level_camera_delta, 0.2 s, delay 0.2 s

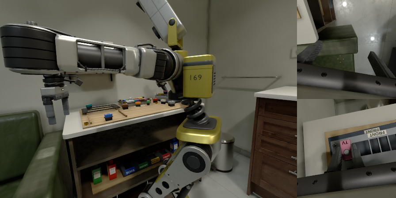R 175 169 1433, 48 82 32, 55 0 -84, 22. L -364 148 514, 0 100 0, 18 0 -98, 110. Base. Camera 1075, -1 18 98, 100 4 0

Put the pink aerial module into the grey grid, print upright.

R499522500500500500478 L500500500 B500500500
